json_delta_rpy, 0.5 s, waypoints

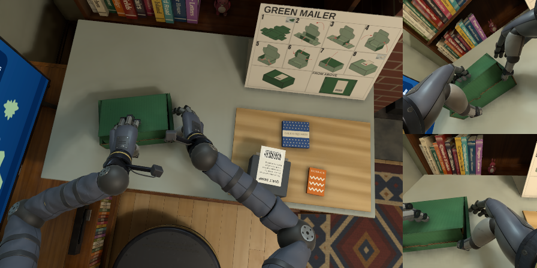R 602 -4 249, 4 62 -78, 98 -17 -8, 80, tips 16 -1 124, 22 93 126, 4 96 125, -13 96 121, -28 97 106. L 544 95 277, 21 2 -98, -97 -12 -21, 81, tips 15 2 124, 21 -94 125, 4 -94 125, -12 -96 122, -27 -95 107. Base. Camera 351 -127 1214, 24 3 -97, 11 -99 0

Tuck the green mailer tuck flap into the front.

{"right": {"position": {"x": 21.9, "y": -30.2, "z": 26.8}, "rotation": {"roll": -2.1, "pitch": -0.9, "yaw": 11.8}, "grip": 0.87, "thumb": {"thumb_x": -0.7, "thumb_y": -1.2, "thumb_z": 0.0}, "index": {"index_x": -0.5, "index_y": 2.6, "index_z": 0.0}, "middle": {"middle_x": 0.0, "middle_y": 0.1, "middle_z": -0.1}, "ring": {"ring_x": 0.0, "ring_y": 0.2, "ring_z": 0.0}, "little": {"little_x": 0.4, "little_y": 0.6, "little_z": -0.5}}, "left": {"position": {"x": -1.5, "y": -2.6, "z": -7.0}, "rotation": {"roll": -0.2, "pitch": 2.6, "yaw": 4.4}, "grip": 0.83, "thumb": {"thumb_x": 0.1, "thumb_y": -0.3, "thumb_z": 0.0}, "index": {"index_x": 0.2, "index_y": 1.3, "index_z": 0.2}, "middle": {"middle_x": 1.0, "middle_y": 0.0, "middle_z": 0.0}, "ring": {"ring_x": 0.0, "ring_y": -0.3, "ring_z": 0.0}, "little": {"little_x": -0.4, "little_y": -1.8, "little_z": -1.1}}}
